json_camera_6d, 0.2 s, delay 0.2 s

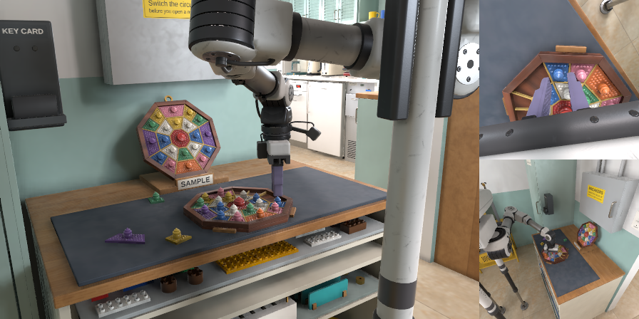R 88 69 961, 3 97 24, 2 24 -97, 25. Base. Camera 365, -3 -97 -24
{"arm": {"position": [0.088, 0.069, 0.961], "rotation": [0.999, -0.035, 0.016, 0.024, 0.238, -0.971], "gripper": 0.025}, "base": [0.000, 0.000, 0.000]}

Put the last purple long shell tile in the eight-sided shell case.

{"arm": {"position": [0.027, 0.058, 0.930], "rotation": [0.999, -0.040, 0.033, 0.041, 0.237, -0.971], "gripper": 0.025}, "base": [0.000, 0.000, 0.000]}
